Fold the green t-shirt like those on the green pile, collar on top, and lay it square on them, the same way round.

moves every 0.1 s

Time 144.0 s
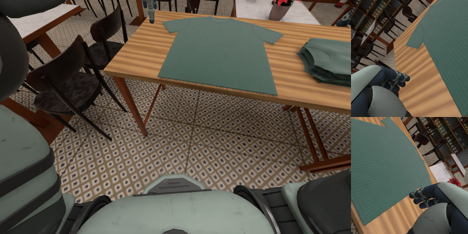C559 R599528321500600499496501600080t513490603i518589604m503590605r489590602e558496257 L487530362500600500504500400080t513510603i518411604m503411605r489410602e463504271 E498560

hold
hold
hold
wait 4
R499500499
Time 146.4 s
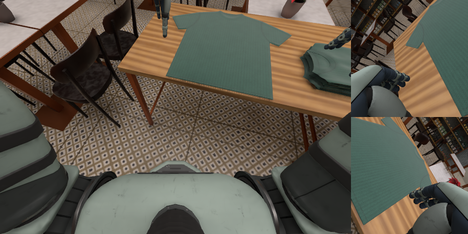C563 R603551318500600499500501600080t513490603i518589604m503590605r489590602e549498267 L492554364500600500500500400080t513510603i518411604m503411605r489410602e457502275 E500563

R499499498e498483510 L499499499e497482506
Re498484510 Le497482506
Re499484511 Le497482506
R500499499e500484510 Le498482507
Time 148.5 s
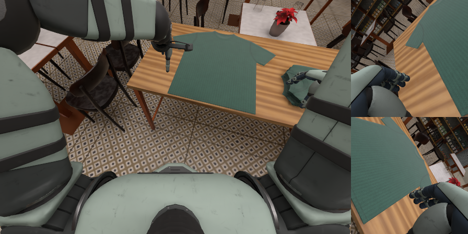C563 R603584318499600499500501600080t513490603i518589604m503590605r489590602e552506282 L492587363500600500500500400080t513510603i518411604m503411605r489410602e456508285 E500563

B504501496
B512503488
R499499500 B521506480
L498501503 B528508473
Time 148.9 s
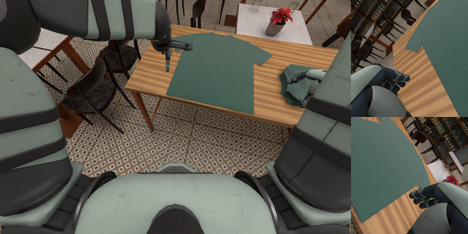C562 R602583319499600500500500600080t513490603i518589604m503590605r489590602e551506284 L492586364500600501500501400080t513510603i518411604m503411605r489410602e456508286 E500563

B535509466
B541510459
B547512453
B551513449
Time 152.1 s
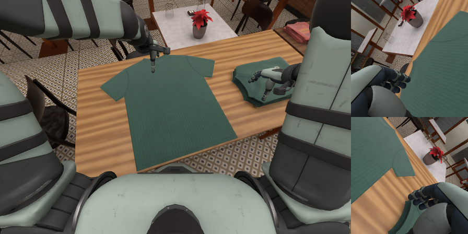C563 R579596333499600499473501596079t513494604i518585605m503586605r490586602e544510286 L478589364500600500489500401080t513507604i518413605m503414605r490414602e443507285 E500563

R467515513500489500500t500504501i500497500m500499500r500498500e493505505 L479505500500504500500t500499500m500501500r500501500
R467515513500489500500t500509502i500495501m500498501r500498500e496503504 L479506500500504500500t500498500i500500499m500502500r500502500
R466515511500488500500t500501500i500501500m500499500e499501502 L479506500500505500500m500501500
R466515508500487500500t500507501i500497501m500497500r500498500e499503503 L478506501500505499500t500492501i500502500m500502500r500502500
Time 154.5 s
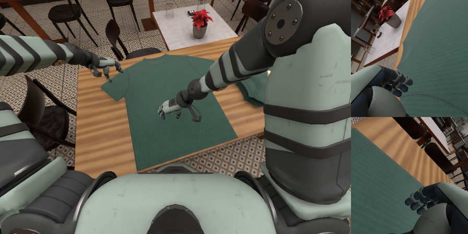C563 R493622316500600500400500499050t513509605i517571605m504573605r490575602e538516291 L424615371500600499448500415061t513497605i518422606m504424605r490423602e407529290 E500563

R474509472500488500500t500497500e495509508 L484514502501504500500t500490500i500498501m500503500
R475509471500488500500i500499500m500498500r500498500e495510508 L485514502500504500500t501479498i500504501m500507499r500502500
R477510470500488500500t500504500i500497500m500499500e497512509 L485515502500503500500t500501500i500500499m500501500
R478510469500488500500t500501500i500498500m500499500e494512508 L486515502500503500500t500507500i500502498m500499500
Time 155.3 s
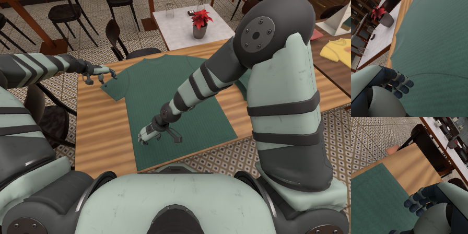C563 R473631291500600500406500466040t513514604i517566605m504569605r490571602e534525298 L411628374500600500440500420054t513494605i517427606m504427606r490427602e402543295 E500563

R484508470500491500500r500498500e495520511 L490513501i500501500
R486508470500492500500t500499500i500500501m500499500r500497500e491518508 L491512501500502500500t500496500i500502500m500502500r500502500
R487507472500492500500i500499500m500499500e490518507 L491511501501503500500t501484498i500510499m500505499
R487507472500492501500t500501500i500498500m500498500e491520508 L491511501t500499500i500501500m500501500
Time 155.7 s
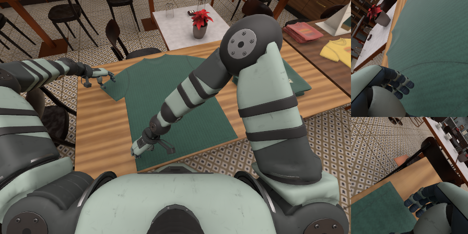C563 R467634279501600500411501455045t513511605i517568606m504568605r490568602e531533302 L407633375500600500436500423045t513488605i517431605m504430605r490429602e401549296 E500563

R488506474500493501500t500504500m500499500e492521508 L492510501500502501500i500499500
R490506477500493500500t501512498i500495499m500497499e492519506 L494508501500502501500
R495503486t500501500i500499500m500499500 L498505500
R498500494t500497500i500501500
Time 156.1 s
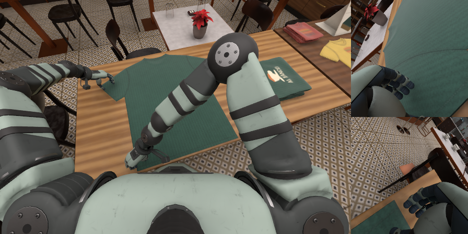C563 R462637271500600500415500447035t513518604i517564605m504566605r490568602e528539304 L404637375500600500435500424048t513491605i518430605m504430605r490429602e401554298 E500563

R501499498
L501498498
hold
hold
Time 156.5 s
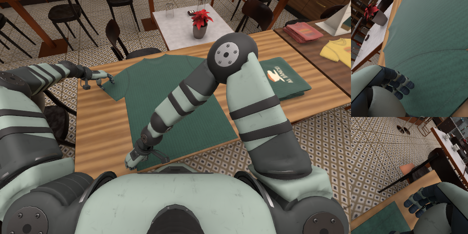C563 R462637271500600500415500447041t513513604i517566605m504567605r490568602e528539304 L404637375500600500435500424048t513491605i518430605m504430605r490429602e401554298 E500563

L501498498
hold
L502498498
hold
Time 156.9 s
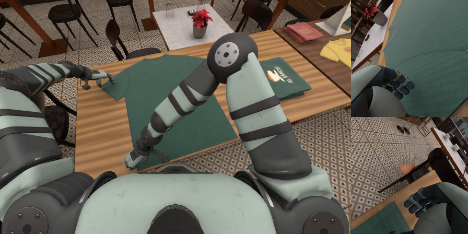C563 R462637271500600500415500447041t513513604i517566605m504567605r490568602e528539304 L404637375500600500435500424048t513491605i518430605m504430605r490429602e401554297 E500563

hold
hold
R501503499e502506504 L501502499
R501507499e502512506 L501506498
R501507499e502513506 L501507498
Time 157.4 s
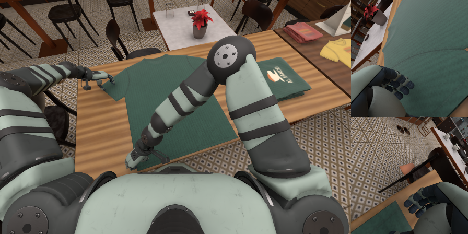C563 R462639271500600500415500447041t513513604i517566605m504567605r490568602e528542305 L404639375500600500435500424048t513491605i518430605m504430605r490429602e401555298 E500563

R501506499e502511505 L501505499
Re502507503 L501502499
hold
hold
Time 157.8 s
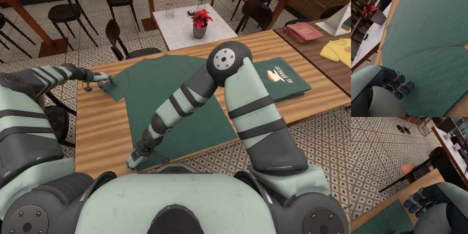C563 R462640271500600500415500447041t513513604i517566605m504567605r490568602e529545306 L404640375500600500435500424048t513491605i518430605m504430605r490429602e401556298 E500563

hold
R501501499 L501500499
L501501499
R501501499
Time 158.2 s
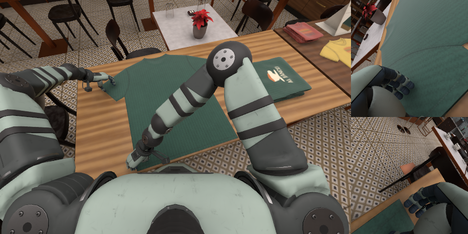C563 R462640271500600500415500447041t513513604i517566605m504567605r490568602e529545306 L404641375500600500435500424048t513491605i518430605m504430605r490429602e401556298 E500563

hold
hold
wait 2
R501501499 L501501499
R501503499 L501502499
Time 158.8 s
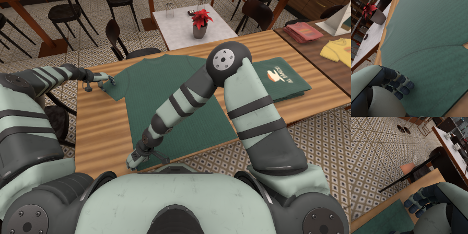C563 R463641271500600500415500447041t513513604i517566605m504567605r490568602e528545306 L404641375500600500435500424048t513491605i518430605m504430605r490429602e401557298 E500563

hold
L501500498
hold
L501499498
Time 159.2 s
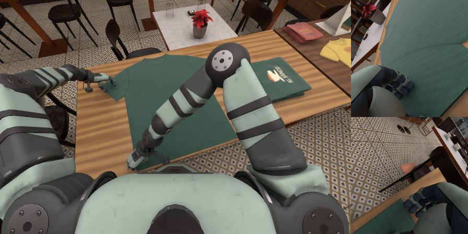C563 R463641271500600500415500447041t513512604i517566605m504567605r490568602e528546307 L404642375500600500435500424048t513491605i518430605m504430605r490429602e401557298 E500563

hold
R501501499 L501500499
Re504506504
R500501499
hold
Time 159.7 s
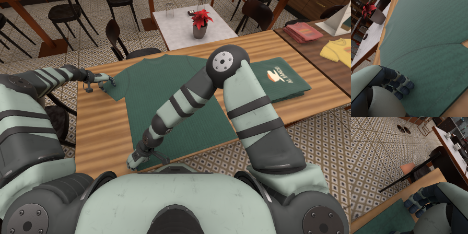C563 R462642271500600500415500447041t513512604i517566605m504566605r490568602e529547307 L404642375500600500435500424048t513491605i518430605m504430605r490429602e401558298 E500563

Rt500499500
R501500499 L501500498
hold
R501501499
R501502499t499500500 L501501499
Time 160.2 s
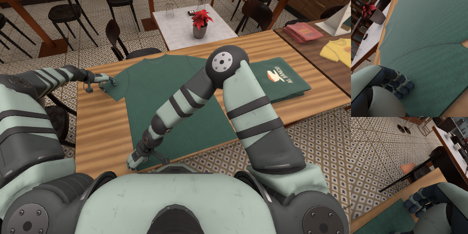C563 R462642271500600500415500447042t513512604i517566605m504566605r490568602e529547307 L404642375500600500435500424049t513491605i517430605m504430605r490429602e401558298 E500563

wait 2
Rt500500501
Li500501500
Rt500502500i500499500m500499500r499498500 Lt500499500i500502500m500502500r500502500
R502502500t500506499i500497500m500498500r499495500 Lt500493500i500504500r500505500
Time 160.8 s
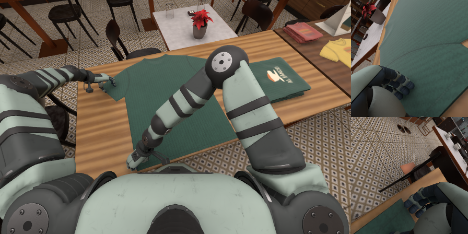C563 R462642271501600500415500447042t513512605i517566605m504566605r490567602e528547308 L404643375500600500435500424048t513491605i517430605m504430605r490430602e401558299 E500563

R503502501t501518497i500491499m500495499r500493500 L502501499t501478497i500512499m500506499r500506500
Rt503531492i500483497m500491498 L502501500t503465490i500519497m500511498r500505500
R502501500t504536486i500479494m500488497r500495500 L502501500t504463485i500523494m500514497r500506500
Rt503524489i500484495m500489497r500493500 L502500500t502480492i500516496m500512498r500508500
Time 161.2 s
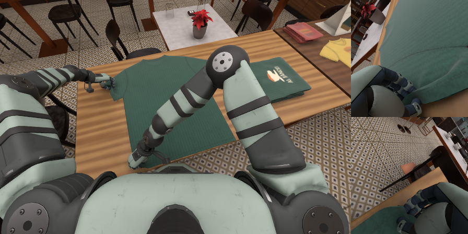C563 R463643271501600500415500447004t514538599i518551603m504557603r490560602e529548307 L404643376500600500435500424003t515460597i518447603m504442603r490437602e401559299 E500563

R502499499t501510496i500491498m500493499r500493500 L502499500t500495499i499508498r500508500
R503499500t500502500i499495499m500498500r500497500 L502499500t500502502i499504499m500501501r499504500
Rt499491504i499501501m500502501r500501500 L502499500t499512505i500499501m500497502r499500500
R502500500t498483506i500506502m500504502r500504500 L502500500t498520506i500493501m500493502r500497500
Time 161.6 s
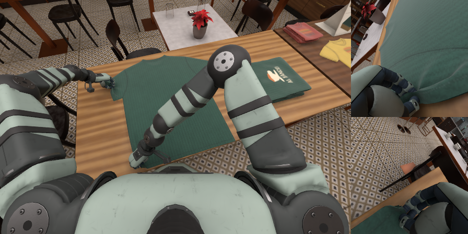C563 R463642272500600500415500447003t514537600i517552604m504554603r489555602e530547308 L405643376500600500435500424003t514463600i517448604m504446604r489443602e402559299 E500563

R502500500t499484505i500505502m500502502r500502500 L502500500i500495502m500496502r500499500
R502500500t499487503m500501501 L502500500t499512503i500495502
R503501501t500495501i500500501m500499500r500498500 L503500500t500502501i500498501m500500501r500502500
Rt500499501i500499500m500498500 L503501501t501494499i500501500r500504500
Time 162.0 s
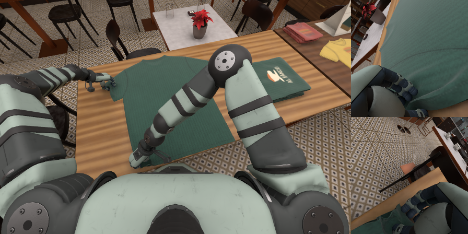C563 R464642272500600500415500447020t513523604i517556606m504556605r490557602e530547308 L405643377500600500435500424024t512480605i517444605m504443605r489442602e402559300 E500563

R503502501t500502500i500497500 Lt501484496i500506498m500503499r500506500
R503502501t500506499i500494499r500496500 L502500500t503474491i500512496m500506498
R503502501t502519493i500487496m500495498r500493500 L502500500t504468484i500518493m500509497
Rt504531485i499481492m500490496r500493500 L502500500t504475486i499515494m500508497r500502500
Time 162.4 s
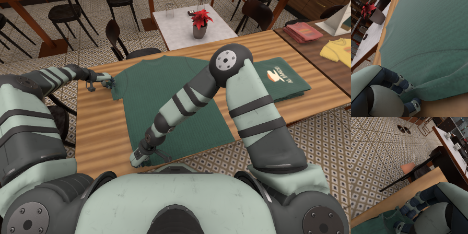C563 R464642272500600500415500447008t513531603i517549604m504554605r489552602e531547308 L406643377500600500435500424001t514463601i518450603m504449603r489448602e403559300 E500563

R502501500t504531482i499482491m500489495 L502499500t503477486i499516493m500507497r500502500
R502500500t504526485i500483492m500492497r500497500 L502499500t503477486i499517493m500507498r500503500
R503500500t504526485i500482492 L502500501i500519493
R503500500t504526484m501492496r500498500 L503500501t503477486i498519492m501507498r500503500
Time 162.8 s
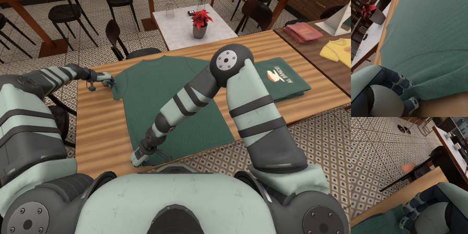C563 R465642272500600500415500447000t513536601i516548604m503550604r489547602e531547308 L406643378500600500435500424000t515459600i521450604m503451603r489451602e403560300 E500563

Rt505527484i500480491m501491497r500498500 Lt503478486i495519492m501507497
R502501500m501491496r500498500 L502500500t503478487i491515493m501508497r500503500
R502501500i500479490m501490496r500498500 L502500500
Rt504528483i498479490r500498500 Li494518492m500509497
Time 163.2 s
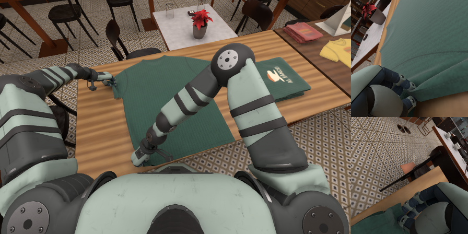C563 R465642273500600500415500447000t514536602i518548605m504550604r489545602e532547308 L407643379500600500435500424000t511457599i518450605m503450604r489454602e403560301 E500563

Lt506479486i499521490r500501500
Ri499478490m500490496 Li499522490m501511495r500501500
Rm500489495
Rt504529482i499478489r500499500
Ri499478489 Lt506478486r500501500
Lm501512495
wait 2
R502499500 L502495499
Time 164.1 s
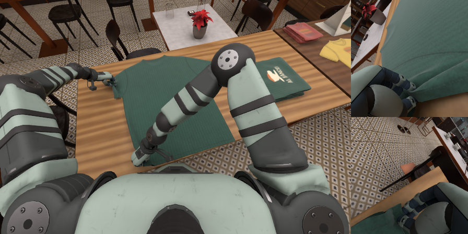C563 R465642273500600500415500447000t514536602i517548605m504549605r489544603e532547309 L407643379500600500435500424000t511457600i519451605m503450605r489456602e403560301 E500563

R502497500 L503490499500501500500m501512494
R502495499 L505484499500502500500t506477485i497522490
R502494498t504530482 L506482499
R502493498500501501500 L507479500500501500500r500501500
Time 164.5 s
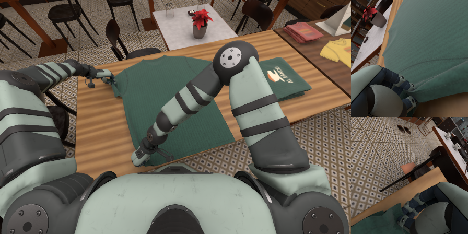C563 R466641273500600500415500447000t514536602i517548605m504549605r489543603e533545308 L408637379500600500433500425000t511457600i519450605m503450606r489456602e404556300 E500563

R502492499r500499499 L508479500500502500500
R503492499500501500500i499477489 L509478501i498523489
R503492499500501501500t504530481m500489495 L511479501500502501500
R504492499499502502500r500499500 L514477501501503501500
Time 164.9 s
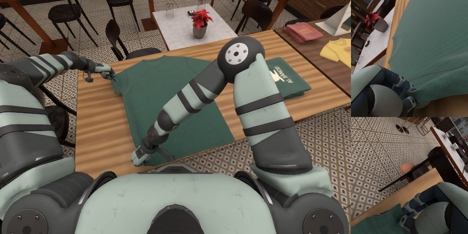C563 R467638273499600500414499448000t513536602i517548606m505549605r489543602e535543308 L412629379500600500432500427000t511457600i518450605m503450606r489457602e405550299 E500563

R506492500499502503500 L517476502502504502500
R507492500498502503500i499476488m499488495 L519475503502505502500
R508492501498502503500 L522476503502505502500
R508492501498502503500r500499500 L523479503502504502500
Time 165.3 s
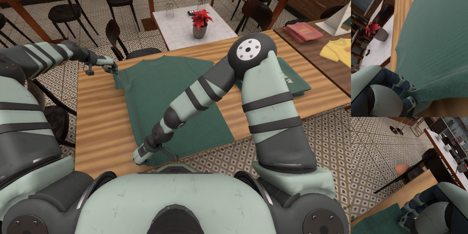C563 R469634273495600497413494451000t514536602i518548606m503548605r489542602e540542309 L419619381497600503427500432000t511457600i518450605m503450606r489457602e409542299 E500563

R508493501498502503500t504531481r500499500 L523481504502504502500
R509494500498502503500i498476488m502489494 L523484504503505502500
R509495501498502503500r500499500 L523486504504505503500
R509495501498502504500 L523488504504505503500
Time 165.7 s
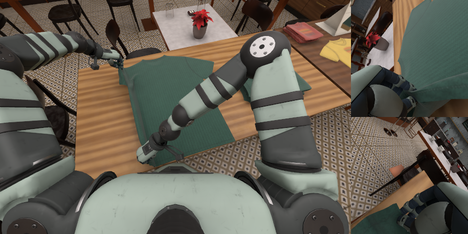C563 R472632274491599494412489454000t514536603i518548606m503548605r489541602e547542309 L428613383494600508423500436000t511457600i518450605m503450606r489457602e414537300 E500563

R508495501499502504500t504531480m501488494 L523489504504504503500
R509496501499502503500 L523490504504504503500
R508497501498501503500i498475487 L522491504503504502500
R508497501498501503500 L521493504503504502500
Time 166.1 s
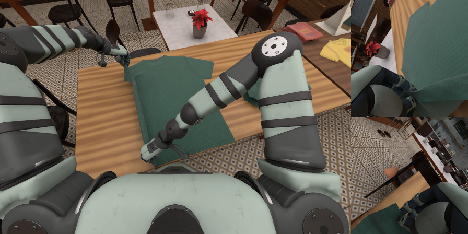C563 R475630274485599493412483456000t514536603i518548606m503548605r489541602e553543310 L437609386491599513419500441000t511457600i518450606m503450606r489457602e419534301 E500563

R507498501499501502500 L519495504503503502500
R507498500499501502500 L518496503502503502500
R506498500499501502500 L516496502502503502500
L510497501
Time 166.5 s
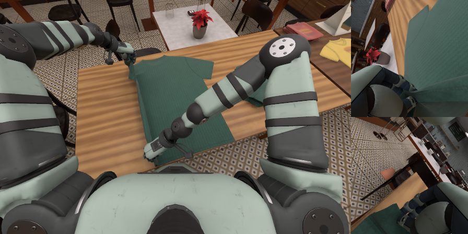C563 R477629275482598491412480458000t514536603i518548606m503548606r489541602e558544310 L444607388489598517416500445000t511457600i518450606m503450606r489457602e423533302 E500563

hold
hold
hold
R501500499
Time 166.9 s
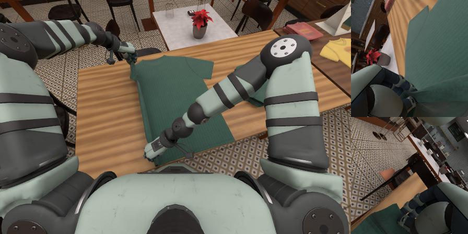C563 R478629275482598491412480458000t514536603i518548606m503548606r489541602e558544310 L445607388488598517416500445000t511457600i518450606m503450606r489457602e424532302 E500563

hold
R502500499
hold
hold
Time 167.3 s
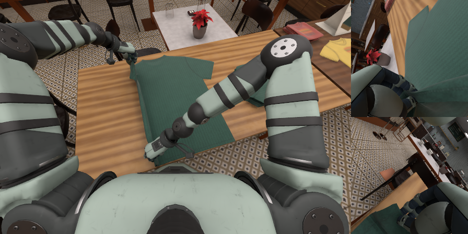C563 R478629275482598491412480458000t514536603i518548606m503548606r489541602e559544310 L445607388488598517416500445000t511457600i518450606m503450606r489457602e424532302 E500563

hold
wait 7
R503499499500501501500 L507500500501501500500
R505500500499501502500 L513501502502502501500
R507500500498501503500 L517503503502503501500
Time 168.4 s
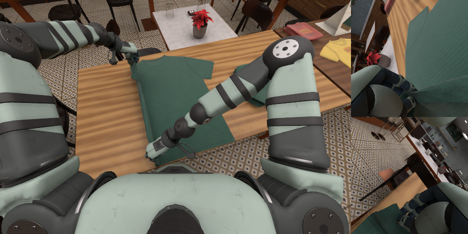C563 R479630275480597490411478459000t514536603i518548606m503548606r489541602e560545310 L448608389488597519415500447000t511457600i518450606m503450606r489457602e425533303 E500563

R508500501499501504500e518511501 L518504504502504501500
R508500501499502504500 L520505504503504502500
R508501501498502504500 L521506505503504502500
R509502501498502504500 L522508504503504502500
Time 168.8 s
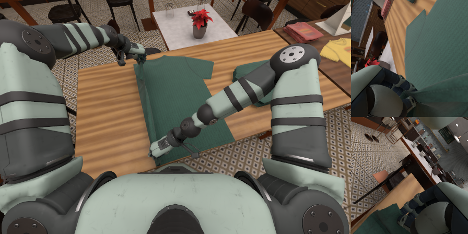C563 R482630276474596489412472462000t514536603i518548606m503548606r489541602e567549310 L456610391487596523412500452000t511457600i518450606m503450606r489457602e429535305 E500563

R509503501498502504500 L521510505503505502500
R508502501498502504500 L522510505504505502500
R508503501498502504500 L521512505504505501500
R508503501498502505500 L521514504504505501500
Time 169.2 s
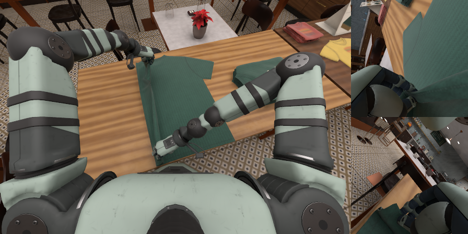C563 R485631277468594487413465465000t513536603i518548606m503548606r489541602e574553310 L465616394487595529409500458000t511457600i518450606m503450606r489457602e435539308 E500563

R508504500498502505500 L522517504503505502500
R508505500498502505500 L521519505504504502500
R507506500499502505500 L520521505504504501500
R506506501499502505500 L517521503504504501500
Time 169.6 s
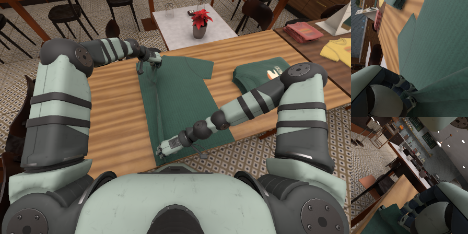C563 R488633277460591486415458469000t513536603i518548606m503548606r489541602e581559308 L474624397487593534407500464000t511457600i518450606m503450606r489457602e440546311 E500563

R505506500498502504500 L513520502503504501500
R505506500498502504500 L510518502503503501500
R504507500498502504500 L509518501503503501500
R503507500499502504500 L507516500
